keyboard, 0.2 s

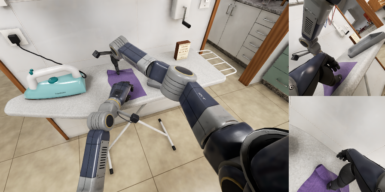R -165 471 670, -5 99 13, -34 -14 93, 90, tips 15 -6 124, 21 99 125, 4 100 125, -12 100 122, -28 99 105. L -69 474 458, 18 76 63, -20 65 -73, 16, tips 14 -32 125, 21 -62 125, 4 -62 126, -13 -63 122, -28 -65 109. Camera 1377, 0 73 68, 100 0 0

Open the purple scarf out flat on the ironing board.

R> d1 r14 s5 k1 L> z9
